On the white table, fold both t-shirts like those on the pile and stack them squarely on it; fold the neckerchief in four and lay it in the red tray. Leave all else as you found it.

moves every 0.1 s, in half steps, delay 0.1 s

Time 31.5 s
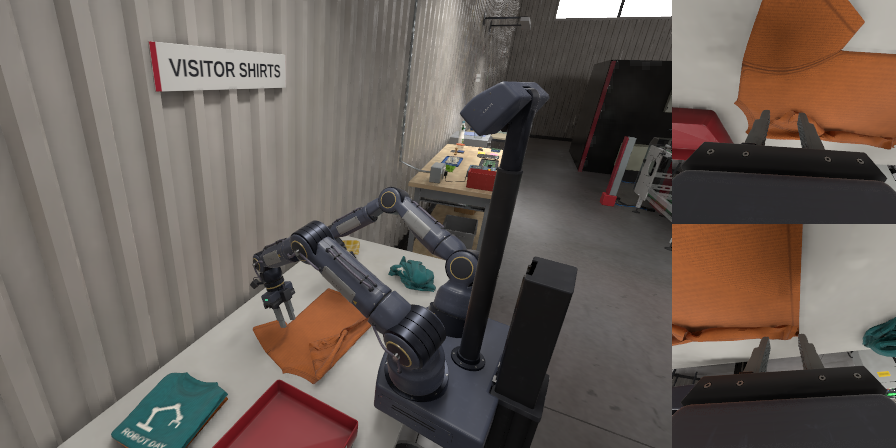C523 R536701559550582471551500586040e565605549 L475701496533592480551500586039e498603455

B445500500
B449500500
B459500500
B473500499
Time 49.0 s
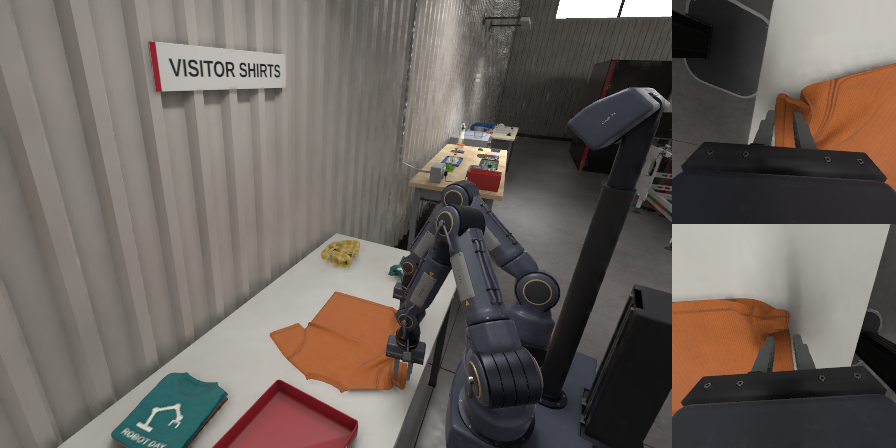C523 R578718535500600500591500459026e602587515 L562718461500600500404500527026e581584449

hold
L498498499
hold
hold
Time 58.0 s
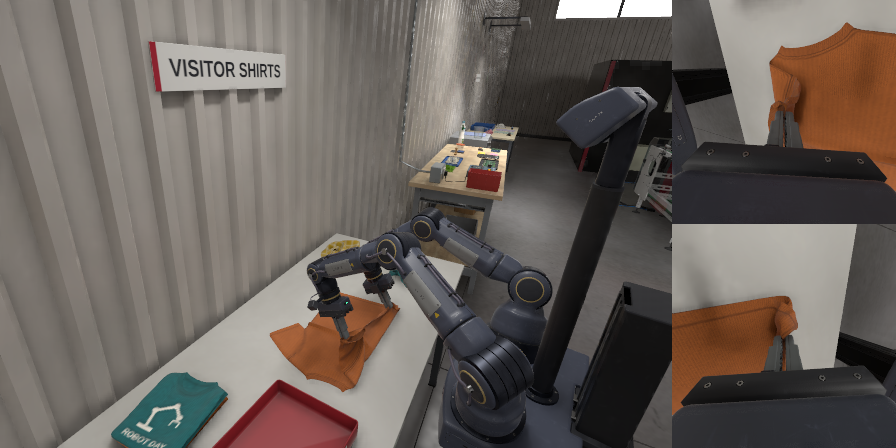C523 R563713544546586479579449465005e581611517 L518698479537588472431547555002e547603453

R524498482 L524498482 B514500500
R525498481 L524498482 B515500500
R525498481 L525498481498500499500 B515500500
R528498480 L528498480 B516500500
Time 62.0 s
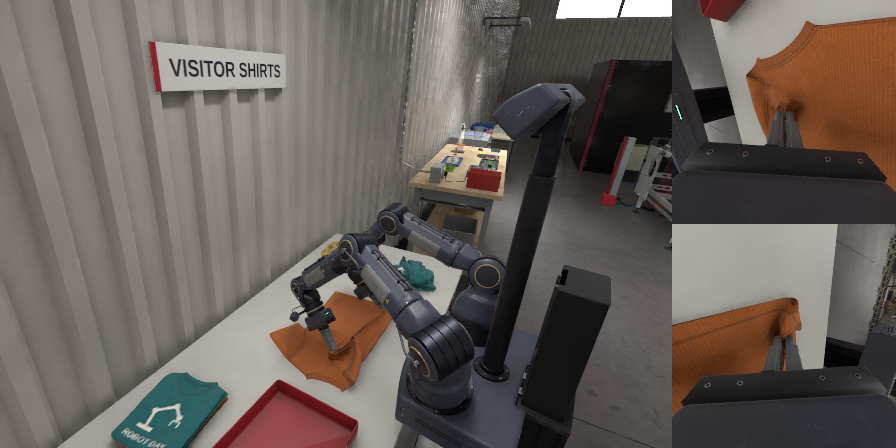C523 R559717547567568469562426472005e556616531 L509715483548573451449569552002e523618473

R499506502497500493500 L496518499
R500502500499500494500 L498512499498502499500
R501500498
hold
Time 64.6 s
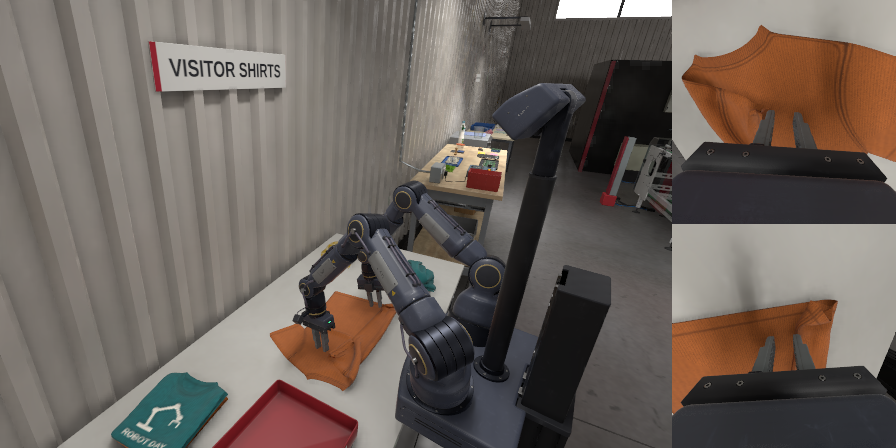C523 R550719554518598491589479460027e568593532 L498718489515598486427520565026e528598468

R477496513504500508500 L478496512506496506500
R476492515503500507500 L478492512504496505500
R476488515503500507500 L476490511504496505500
R476484515503500507500 L476486511506496506500
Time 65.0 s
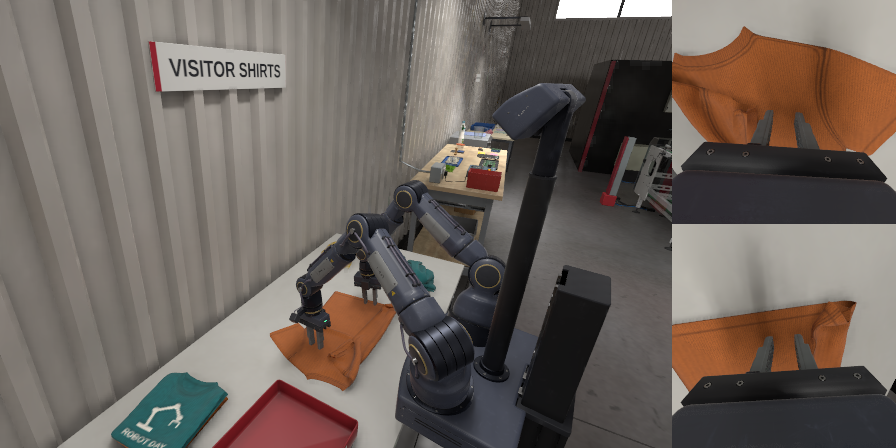C523 R545718558513599494591486460030e569593532 L493717492511599491424514564030e527598468

R474482514503500507500 L475484512506496506500
R474480514503500507500 L475480512504496505500
R473478516503500507500 L473478511504496505500
R471474514503500507500 L473476511506496506500
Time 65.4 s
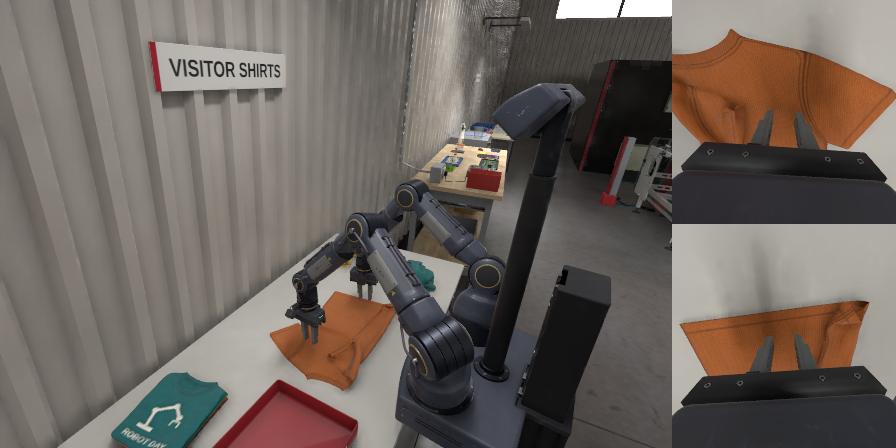C523 R539714561508600496591491460030e570592532 L488713495507600494422509562030e527597467

R470472516503500507500 L473474511506496506500
R470470516503500507500 L473474511504496505500
R469468518503500507500 L471472512504496505500
R469466518504500505500 L471468512504496505500
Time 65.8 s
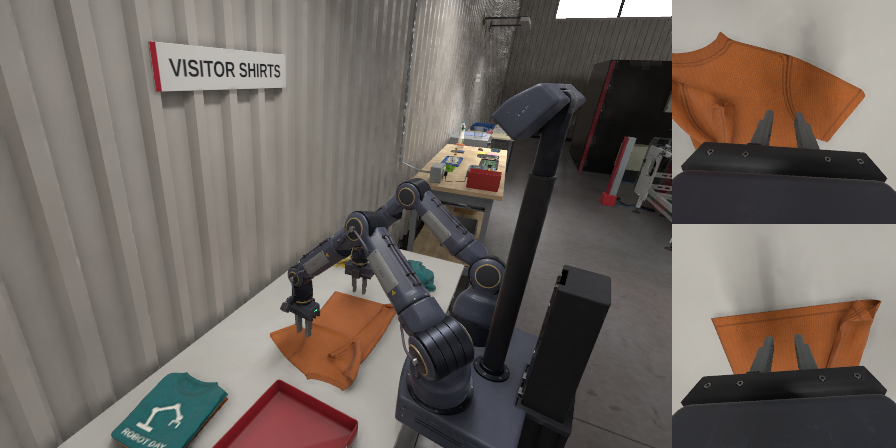C523 R532708565503600498591496459030e571591532 L482708498503600498420504559030e527596465

R470468516504500505500 L473470511504496505500
R482478509502500504500 L483478508502498504500
R494492501
hold
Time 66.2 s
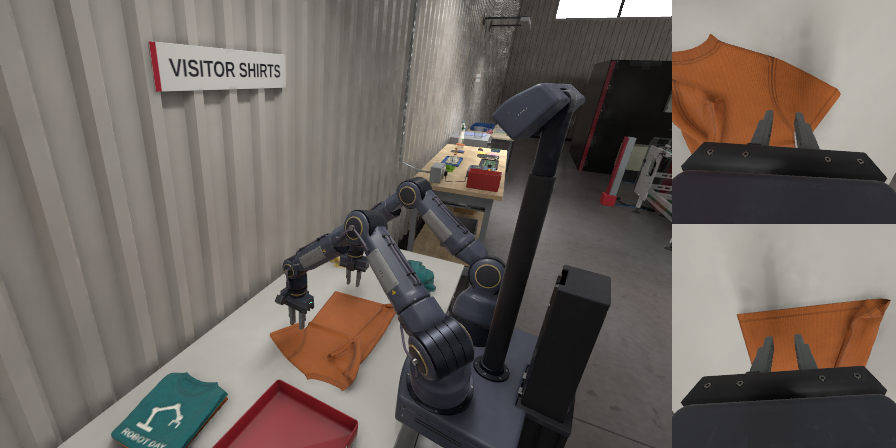C523 R527703568500600500591500459030e571590532 L477703500501600500418501558030e526595465

R501498498
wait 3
L502500497
hold
hold
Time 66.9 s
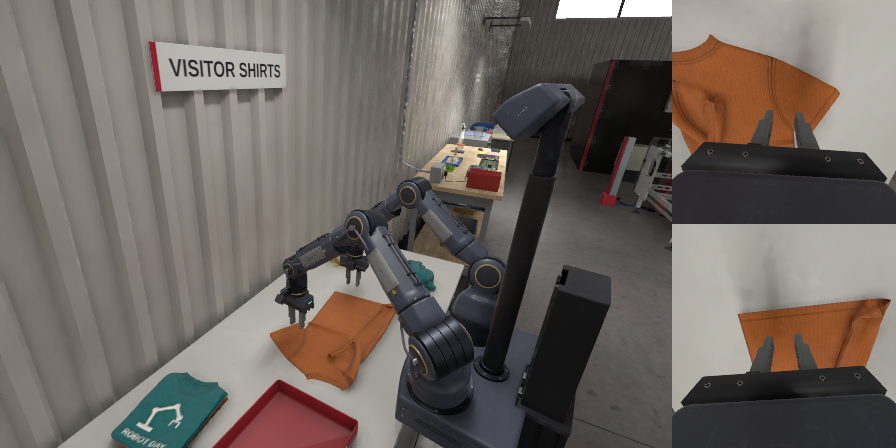C523 R527703568500600500591500459030e571590532 L477703500500600500418501558030e527595465

hold
R497498501 L494498501500502500500
R491500503 L485500504502504501500
R484502509 L476502508502508501500
R481504511 L466504511500514500500
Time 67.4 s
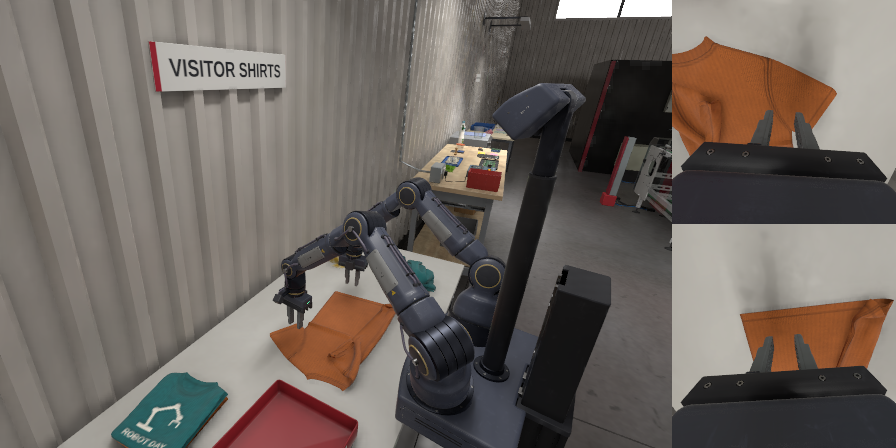C523 R525704569500600499591500459030e570592532 L474704501500600500420500560030e525596465

R478508514 L463506512500516500500
R478510514 L462510513500516500500
R478512514 L465512513500516500500
R478514512 L468514512502516501500
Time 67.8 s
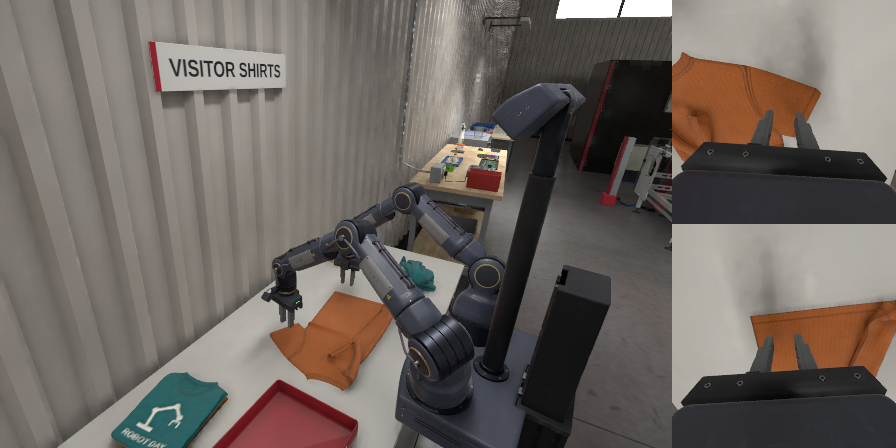C523 R520706573500600499591500459030e567597534 L466706504500600500428501570030e519604465

R481516511 L471514512502516501500
R483516511 L473516511500516500500
R483518511 L477518509500516500500
R483518511502500501500 L479518510502516501500
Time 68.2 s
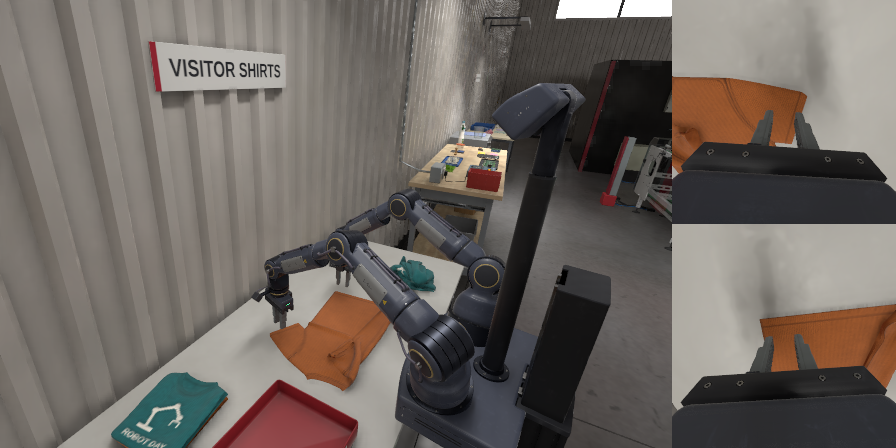C523 R516710575500600499591500459030e564603535 L460710507500600500437501578030e514612465

R484522509 L482522509502512501500
R486524510 L484526509500510500500
R488526507 L487526508500506500500
R491526506500500500496 L490526508502504501496
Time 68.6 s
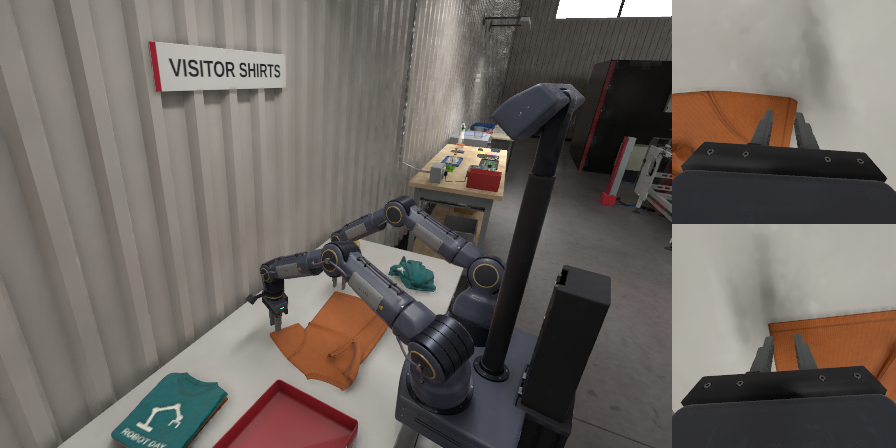C523 R513715578500600500591500459030e562610537 L456715509500600500443500582030e511621465

R492522504 L493522503502504501500
R496516502 L497516501
L500506500500502500500
R501500498
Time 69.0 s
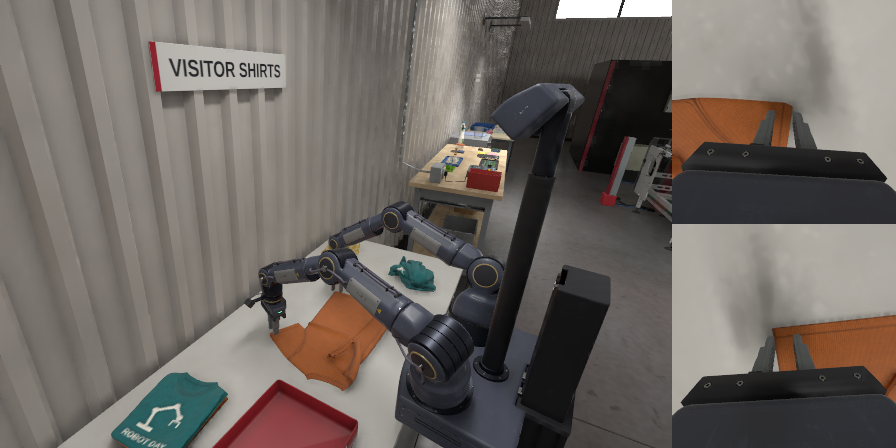C523 R511719578500600500591500459026e561614537 L455719510500600500445500584026e510625465

hold
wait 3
R501502498 L501502498
R501508498 L500510500
R501514498 L500514500
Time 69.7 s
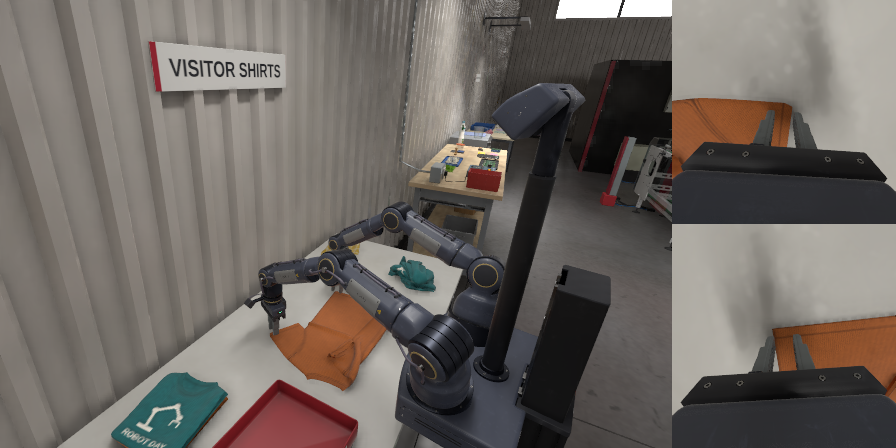C523 R511720578500600500591500459026e561615537 L455720510500600500445500584026e509626465

R501516498 L500516500
R501514498 L500514500
R501508498 L501508498
R501504498 L501504498
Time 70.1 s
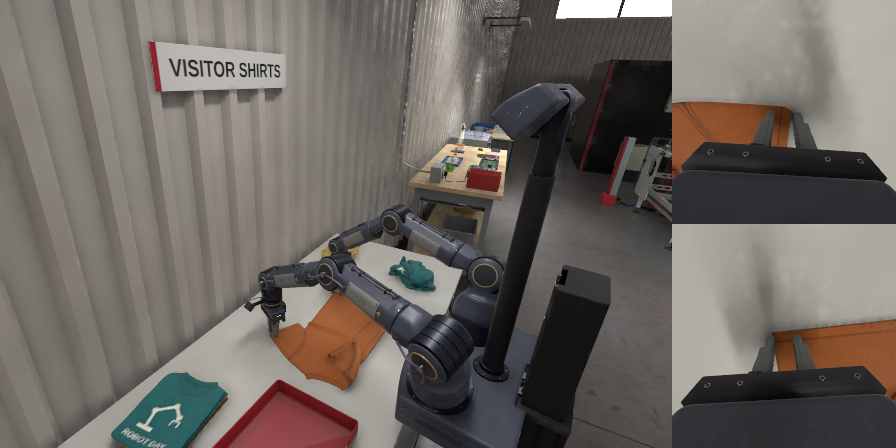C523 R511723579500600500591500459026e560617538 L454723511500600500445500584026e509629466

R502504497 L501506498
hold
hold
R502504497500500500496 L502504497500500500495
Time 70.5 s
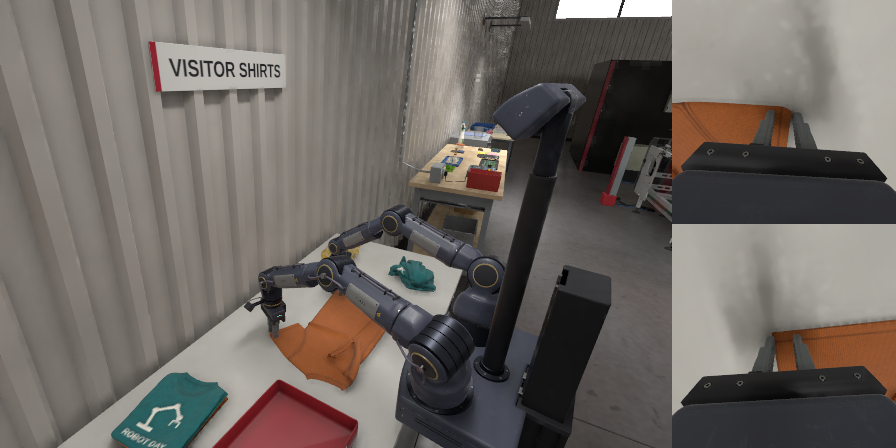C523 R511723579500600500591500459026e560618538 L454723511500600500445500584026e509630465

R505504496 L503504495
R505504496500500500490 L504504493502500501491
R508504496 L504504493
R508504496500500500495 L504504493500500500489
R506502494 L503504495
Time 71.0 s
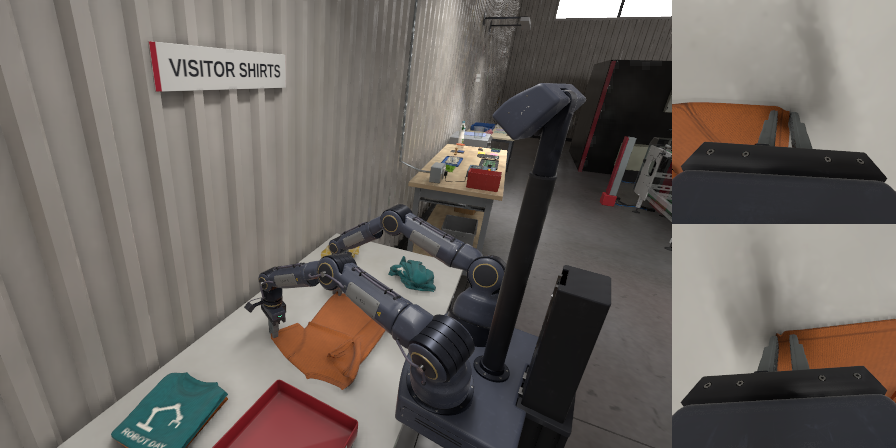C523 R512723578500600500591500459013e560617538 L455723510500600501445500584013e509628465

R505502496500500500497 L504504493500500500496
R508504496 L506504492
R508504496500500500497 L504504493500500500497
L506504494
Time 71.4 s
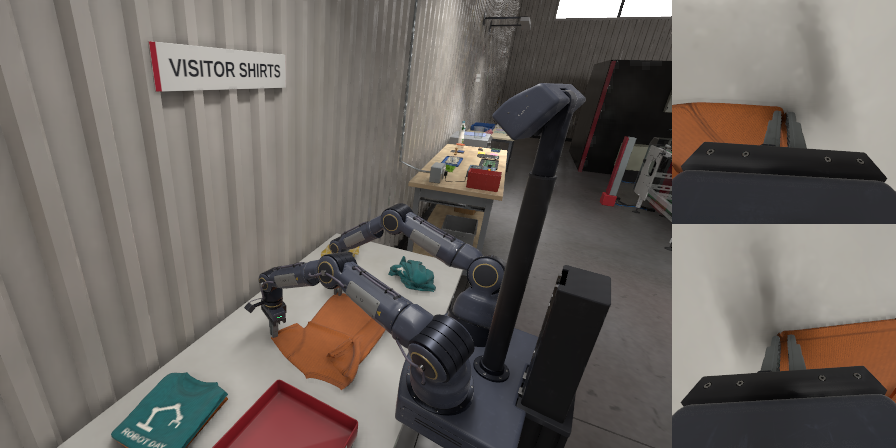C523 R513723578500600500591500459006e560616538 L455723509500600500445500584003e509627465

R505504496500500500495 L506504494
R508504496 L507504493
R508504496
hold
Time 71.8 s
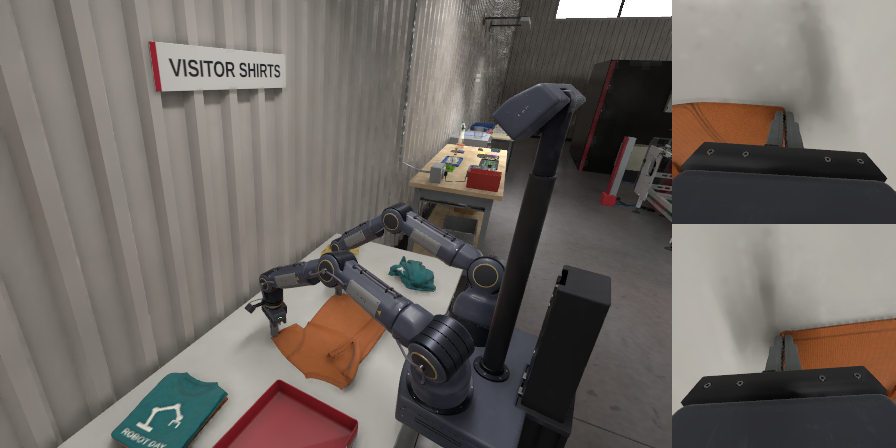C523 R513723578500600500591500459002e561615538 L456723509500600501445499584003e510626465

L503504495
hold
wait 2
R505500496 L505498496500498500500
R505498496 L506492494
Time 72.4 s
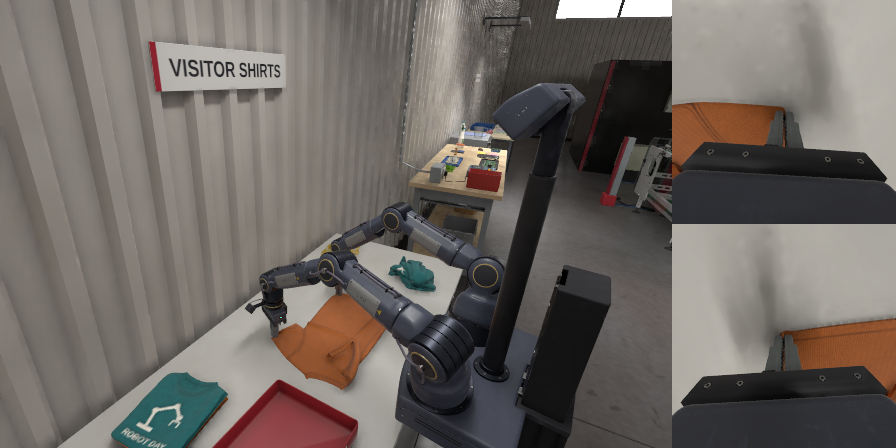C523 R514723578500600500591500459002e561615538 L456723508500600501445500583003e510625465

R505494496501500503500 L508484496502496501500
R505490496 L509476494501494503500
R505486496501500503500 L512468493501494503500
R507484497501502503500 L513464492502492501500
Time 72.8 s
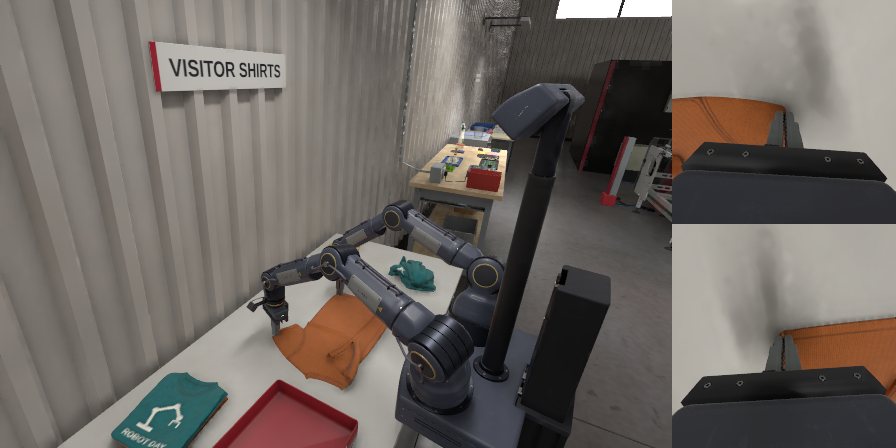C523 R514721577498600500591502459002e562612538 L458719508499600501442498581003e512619466

R508482496502502504500 L517458489502490501500
R509482494502500504500 L519458489502490501500
R511480495502500504500 L522456488502490501500
R511482495502500504500 L523460487502490501500
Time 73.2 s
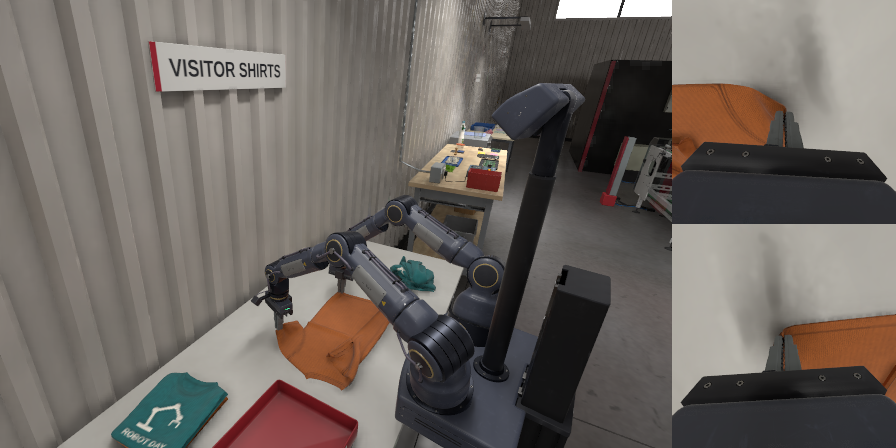C523 R516718576496600502591505459002e564607537 L461710506498600502436497577003e515608464

R511484495502500504500 L524462485502488501500
R512484493502500504500 L527464484502488501500
R512484493503500507500 L530468484502488504500
R514486493504500508500 L531470482504486505500
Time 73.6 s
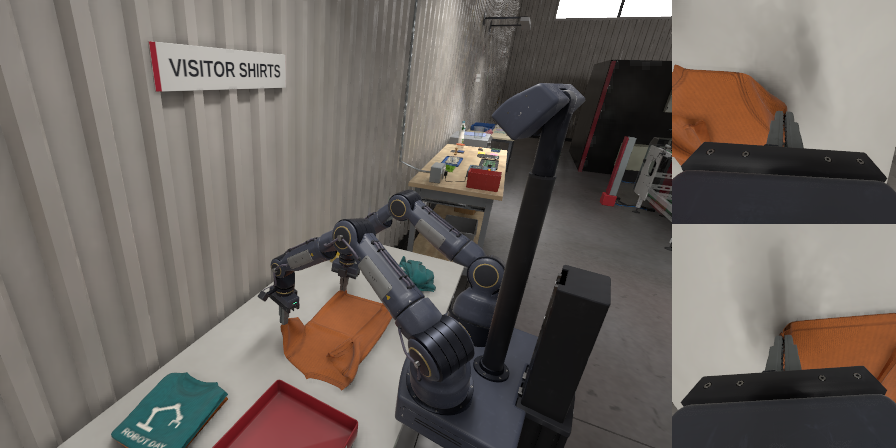C523 R518715576492600503591509459002e566602536 L467703503496600504430494571003e521598463

R516488494505500511500 L532470481506482506500
R517488492504500512500 L535470480504480508500
R517488492506500513500 L539470481506480509500
R518488491506500513500 L542472480506482509500
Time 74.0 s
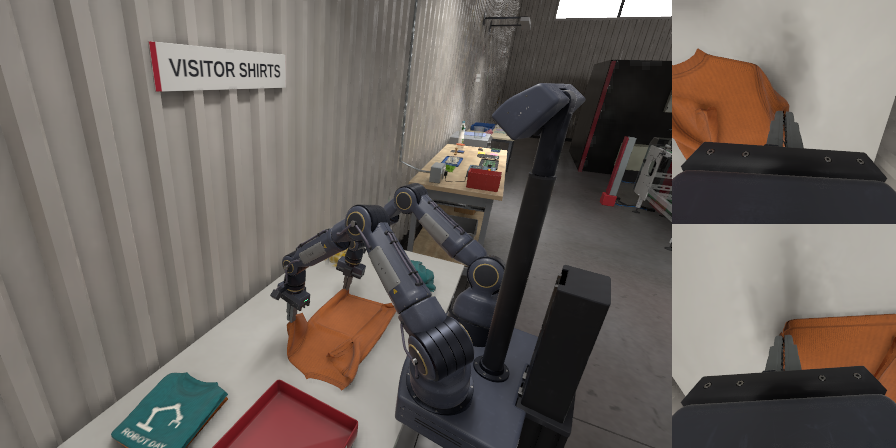C523 R522713574484598507590518459002e571595537 L474697499489599507421487560003e529587461

R519490489506500513500 L543474476506480509500
R521490490507500512500 L543478476506480509500
R520492492507500512500 L544482477505480511500
R518494491506500513500 L543486478505482511500
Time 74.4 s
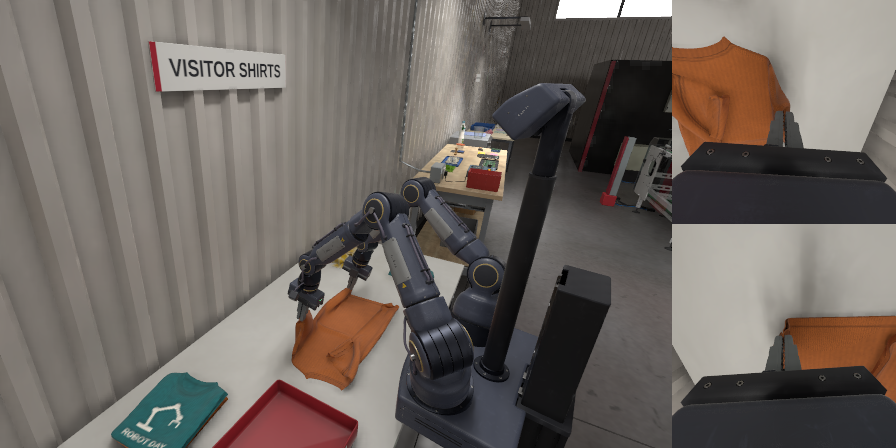C523 R526711573475596511587528460002e577590538 L483692494481598509415479548003e540579459

R518496491506500513500 L542492480505482511500
R518498491506500513500 L539496481505482511500
R517498489506500513500 L539500481503482509500
R517500489506500513500 L538504479503484509500
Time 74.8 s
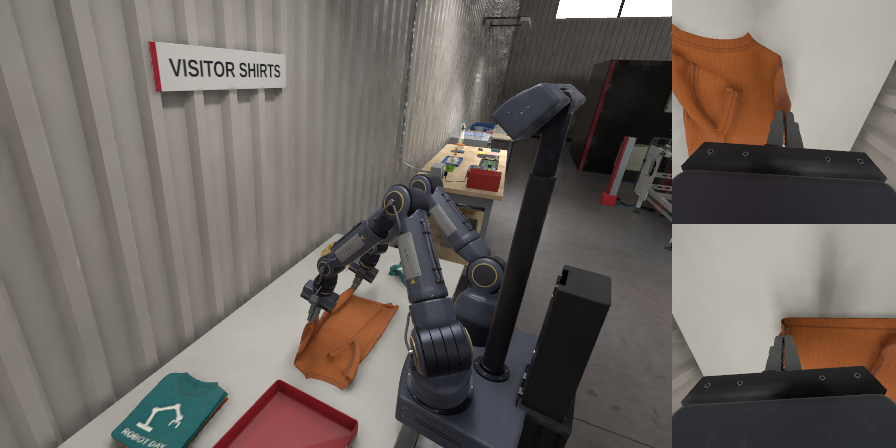C523 R529711571465593515584538462002e583588541 L492691491473596510411471535003e552575459

R516500491506500513500 L537508481502484511500
R517502492506500513500 L537510481502484511500
R517502492506500513500 L535512483502484511500
R514502490507500512500 L534514482502486511500
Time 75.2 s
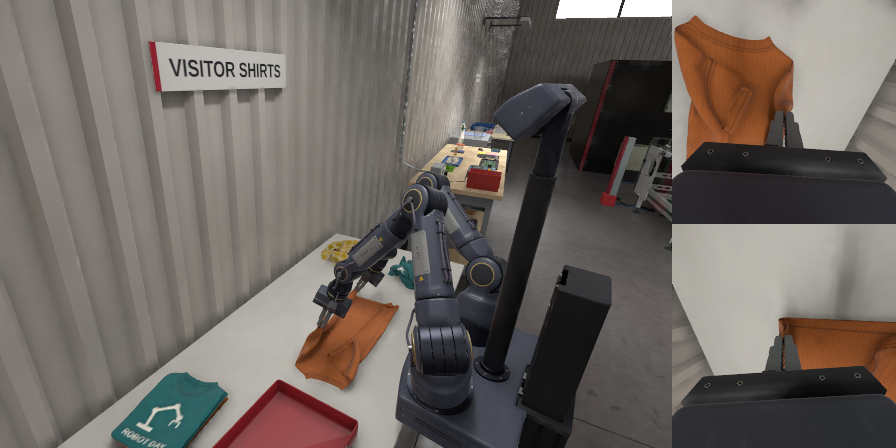C523 R533711570457588519580547463002e590589546 L499693487464593508410463524003e564577462

R513504492507500512500 L530516484503486509500
R510504492505500511500 L525516483503488509500
R510504492503500509500 L523516487503490507500
R509502494503500507500 L519514489501492506500
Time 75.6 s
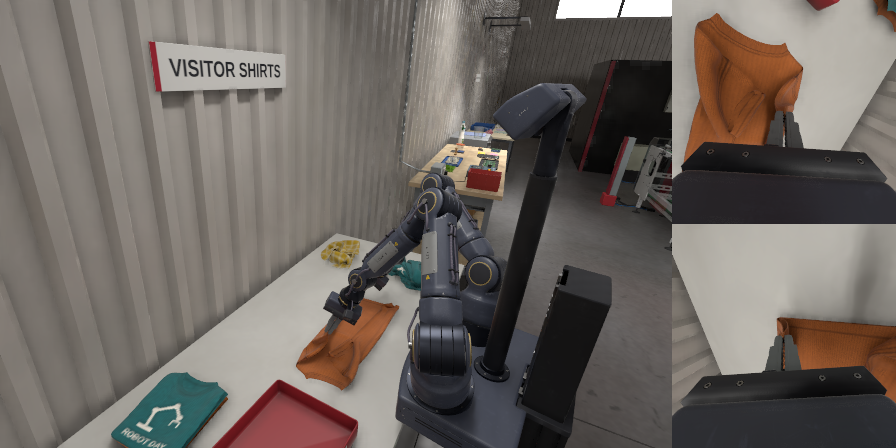C523 R535712568450584522576554465002e595591550 L505697484457590506411457515002e574580465

R506502494504500505500 L513510492501494506500
R505502496502500504500 L509508494501496503500
R502500497 L506504494502496501500
hold
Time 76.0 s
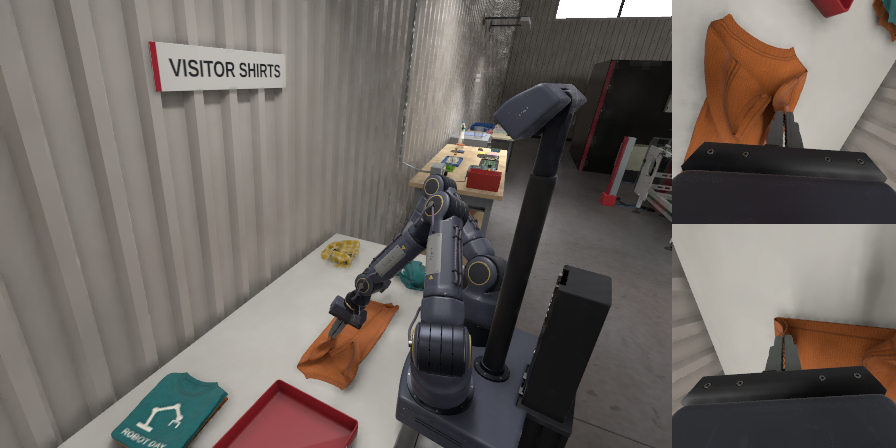C523 R536713568448582523575557466002e597592552 L507699483455589505412455511002e577583467

L501500498500500500500
hold
hold
hold
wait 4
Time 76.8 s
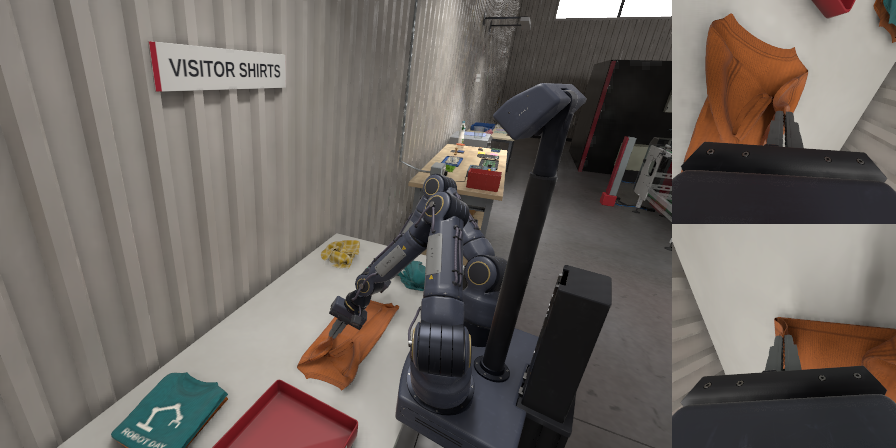C523 R536713568448582523575557466002e597592552 L507699483455589505412455511002e578583467

R502498497501500503500 L503500495
R505498496502500504500 L507504493501498503500
R508500496504500505500 L513510492501496506500
R506502494504500508500 L517512489501496506500
R507504493503500509500 L518514488501496506500
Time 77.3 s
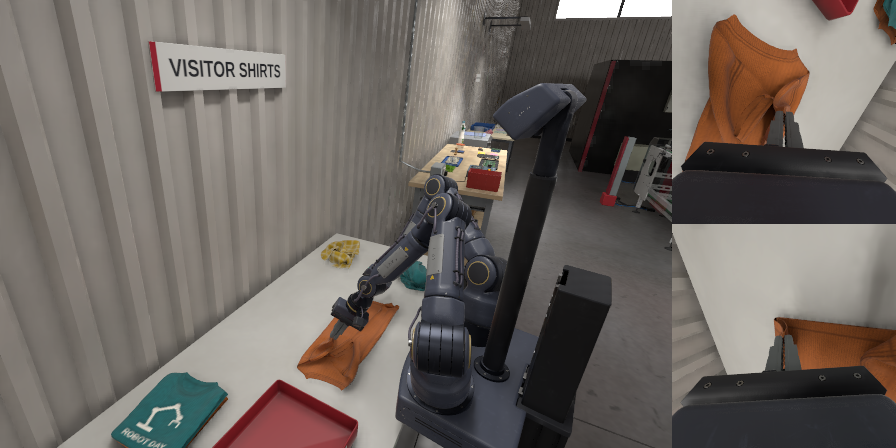C523 R537713568446580525573560467002e599594554 L509701482453588504413452509002e582586468

R509502494503500509500 L517516489501496506500
R509504494503500509500 L518520488500496507500
R506504494506500509500 L518518488500496507500
R506504494506498509500 L518518488501496506500
